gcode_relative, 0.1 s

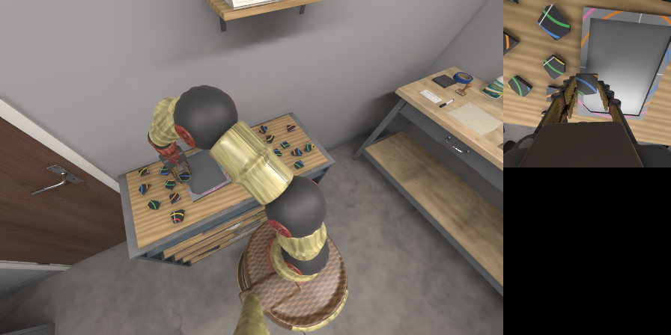R 567 268 81, -1 1 -100, 23 -97 -1, 45. Base. Camera 39 166 869, 46 -23 -86, -44 -90 0

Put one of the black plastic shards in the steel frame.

G91 G1 X18.5 Y-21.4 Z0.1 A-0.3 B-0.1 C-0.6 S39.2
